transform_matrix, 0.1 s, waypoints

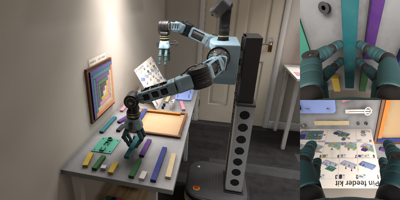R 410 -42 305, 0 0 -100, 0 100 0, 112, tips 19 -66 131, 19 66 131, -19 66 131, -19 -66 131. L 427 565 52, 0 0 -100, -100 0 0, 20, tips 19 17 130, 19 -18 131, -19 -18 131, -19 17 131. Base. Camera 93 1489 675, 24 -89 -38, -97 -26 -1
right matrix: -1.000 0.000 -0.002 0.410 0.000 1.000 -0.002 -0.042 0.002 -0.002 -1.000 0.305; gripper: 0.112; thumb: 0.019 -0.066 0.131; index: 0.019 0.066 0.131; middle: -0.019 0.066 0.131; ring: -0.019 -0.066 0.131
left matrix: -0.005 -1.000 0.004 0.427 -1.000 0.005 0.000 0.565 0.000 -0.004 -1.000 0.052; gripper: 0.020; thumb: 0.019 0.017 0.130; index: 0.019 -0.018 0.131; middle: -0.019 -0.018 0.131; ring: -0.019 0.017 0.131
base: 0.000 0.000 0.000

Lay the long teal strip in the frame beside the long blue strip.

right matrix: -1.000 0.000 -0.001 0.409 0.000 1.000 -0.001 -0.043 0.001 -0.001 -1.000 0.306
left matrix: -0.004 -1.000 -0.001 0.430 -1.000 0.004 -0.001 0.530 0.001 0.001 -1.000 0.080; gripper: 0.006; thumb: 0.019 0.014 0.129; index: 0.019 -0.012 0.128; middle: -0.019 -0.011 0.128; ring: -0.019 0.011 0.129
